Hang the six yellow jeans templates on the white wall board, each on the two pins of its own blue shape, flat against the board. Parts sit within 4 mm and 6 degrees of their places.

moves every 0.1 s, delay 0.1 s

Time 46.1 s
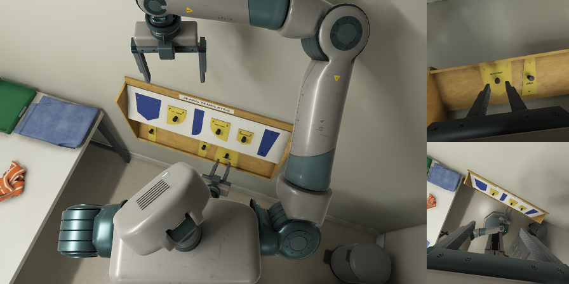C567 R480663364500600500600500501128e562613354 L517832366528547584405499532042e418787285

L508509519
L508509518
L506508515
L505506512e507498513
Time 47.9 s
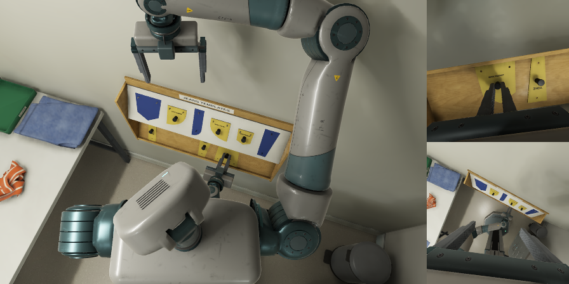C567 R480663364500600500600500501128e562613354 L521837376528547584405499532016e424787292

L479472462502503505500e470500481
L465468459505507513500e455496485
L452468461508512522500e444490493
L444469466512518533500e436484503
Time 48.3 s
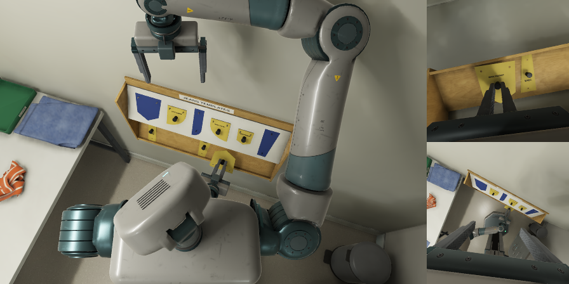C567 R480663364500600500600500501128e563613354 L514828364528548583407492536016e414787286

L442469472514523541500e434478513
L441468485516526546500e436473525
L441467500516527548500e438466534
L442466517517527549500e441459544
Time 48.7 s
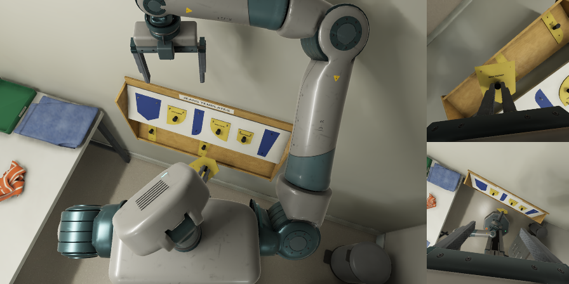C567 R480664364500600500600500501128e563613354 L494817354528547583433448552016e390780289

L443466529517527549500e444452549
L444466536517527548500e447446550
L445466538516526548500e448440546
L445466538516526548500e451435540
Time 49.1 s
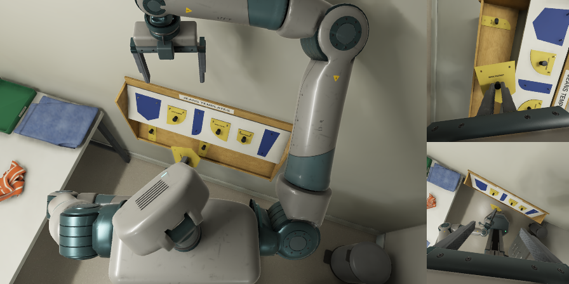C567 R480664364500600500600500501128e563613354 L473805363529547584494414550016e370764305

L446466537516526548500e453431533
L446466537516527548500e455428524
L446466537516527548500e458427516
L448467536516527548500e463428509
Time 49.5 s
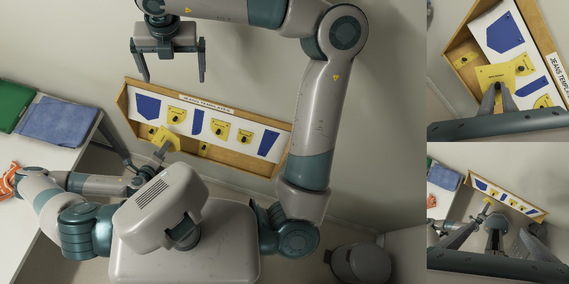C567 R480664364500600500600500501128e562613354 L453794376528547584557422524016e353740317

L451470534516526548500e469434504
L459475533515525545500
L469483531513523541500
L482491526510517532500
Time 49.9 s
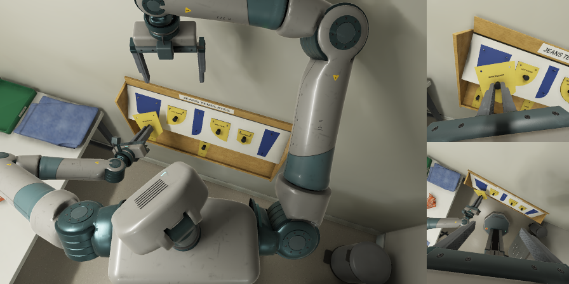C567 R480663364500600500600500501128e563613354 L435783390528547584593467487016e341716319

L493498521507512522500
L500502514504506512500
L502502508
L502501503
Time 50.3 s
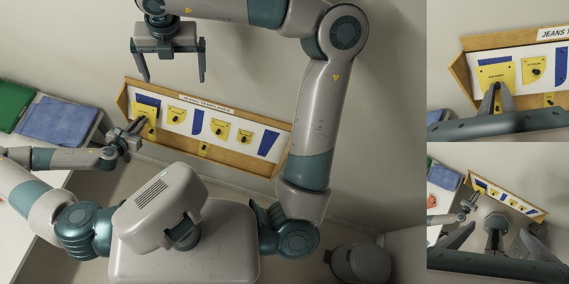C567 R480664364500600500600500501128e563613354 L431782398528547583595499469016e340709322

L501500501
L501500500
hold
hold
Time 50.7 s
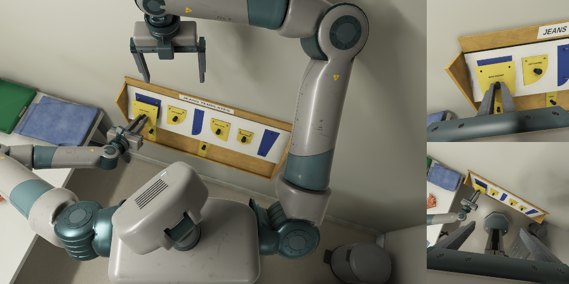C567 R480663364500600500600500501128e563613354 L431783399528547584595500468016e341710323

hold
hold
hold
L502498499
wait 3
L502495502
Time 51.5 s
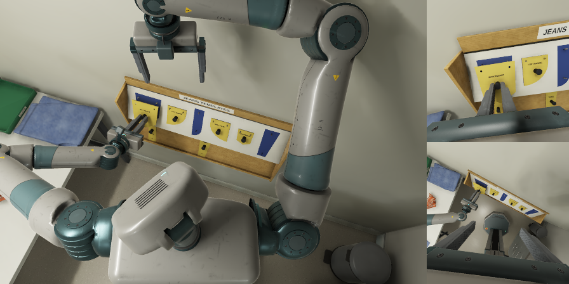C567 R480663364500600500600500501128e563613354 L431783400528547584595500468016e341710323

L503492505501501501500
L504490507
L504491507
L504494506
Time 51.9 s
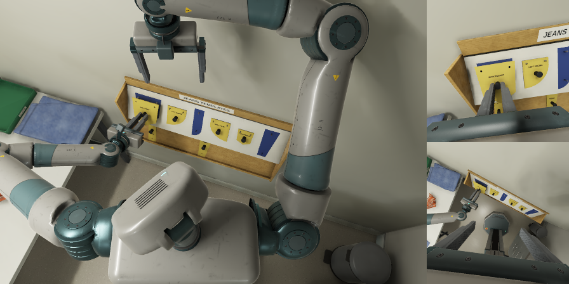C567 R480663364500600500600500501128e563613354 L432780402528547584595501468016e341709324

L503498505
L503501505
L504503507
L504504507
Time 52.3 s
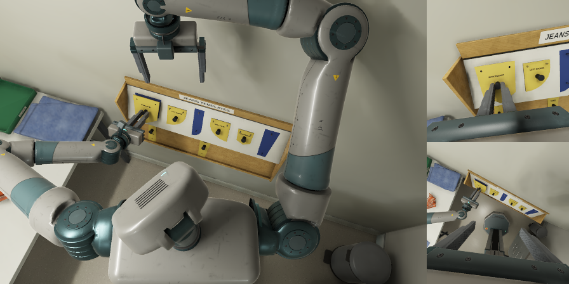C567 R480663364500600500600500501128e563613354 L433780404528547584595501467016e342708326

L504504507
L504503507
L504503506
L503501504
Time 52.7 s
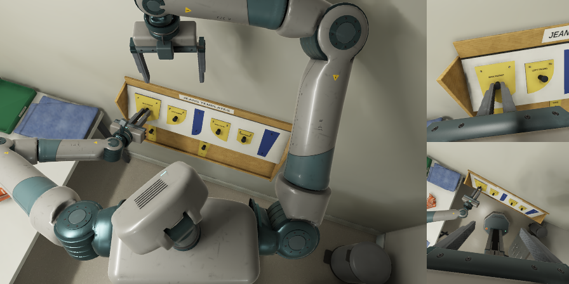C567 R480664364500600500600500501128e563613354 L434782407528547584595501468016e343709328

hold
hold
hold
L502500501500500500526
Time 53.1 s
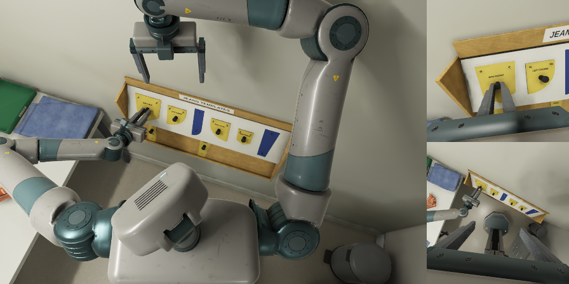C567 R480663364500600500600500501128e563613354 L434782407528547584595501468016e344710329

hold
hold
hold
L500498497
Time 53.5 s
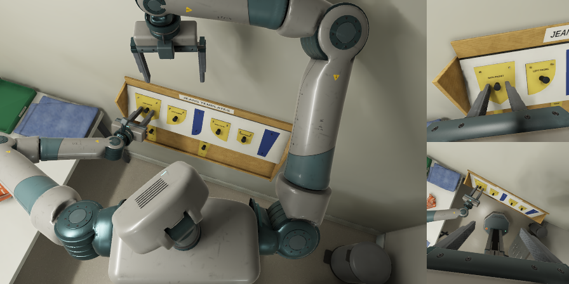C567 R480664365500600500600500501128e563613354 L434782408528547584595501468042e344710329

L498494491e497495498
L496491484e493493493
L493488477499498497500e489494485
L491489472497495492500e486497478
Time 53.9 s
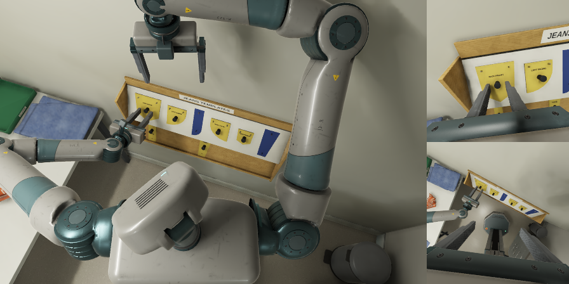C567 R480663364500600500600500501128e563613354 L433781405528547584595501468042e343709328

L490497471494489481500e486505473
L490509472491484471500e489512472
L491520478488479462500
L491527483486476457500
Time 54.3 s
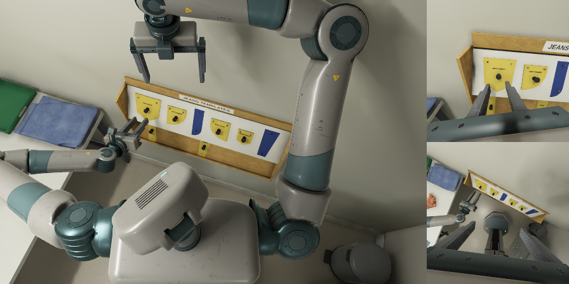C567 R480663364500600500600500501128e563613354 L429781395528547584595474483042e338710319

L493531486485475455500
L493532487485474454500
L493532487485474454500e501524480
L493532488485473453500e502523481
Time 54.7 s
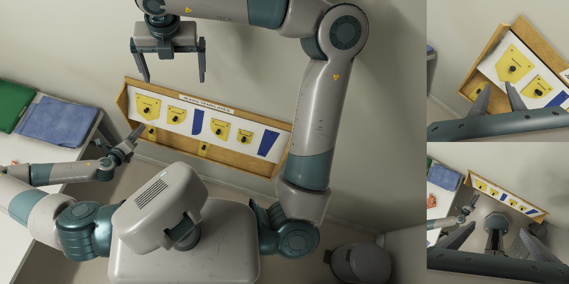C567 R480664364500600500600500501128e563613354 L426792390528547584566428518042e337718310

L494533490485474453500e505524483
L495534494485474453500
L497534498485474454500
L499534502484474454500
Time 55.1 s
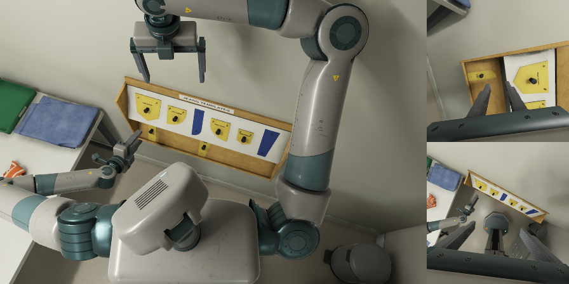C567 R480663364500600500600500501128e563613354 L423805388529547584507412547042e338727303

L500533507484473454500
L501532511484473454500e516530492
L503531514485473454500e518531493
L505529517485474454500e520531493
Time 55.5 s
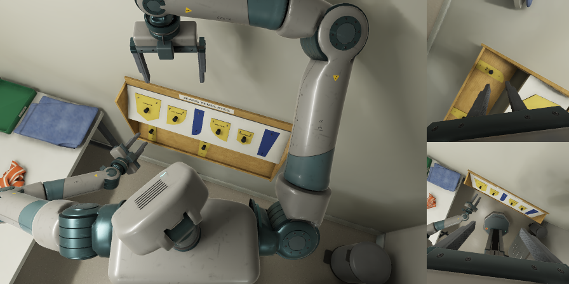C567 R480663364500600500600500501128e563613354 L423817391528547584445437554042e343737298

L506526517486475456500e521531492
L505522516487478460500e520528492
L504516511490483469500
L502510508493488479500
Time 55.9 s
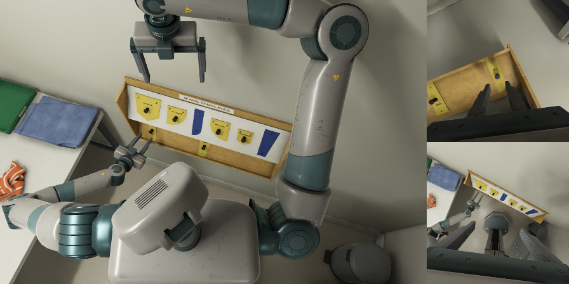C567 R480664364500600500600500501128e563613354 L425826397528547584409485539042e350748295

L502505503496493489500
L501501501
hold
hold
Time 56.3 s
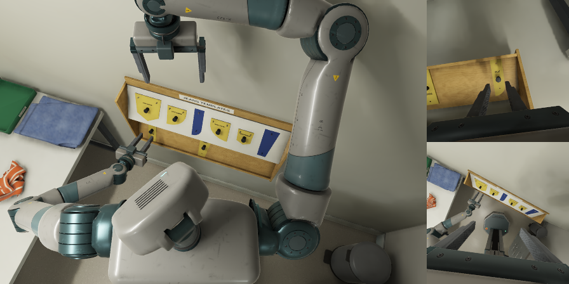C567 R480663364500600500600500501128e563613354 L425829398528547584405500531042e353752293

hold
L502505506
L503511513
L505513518
L506512518500500501500
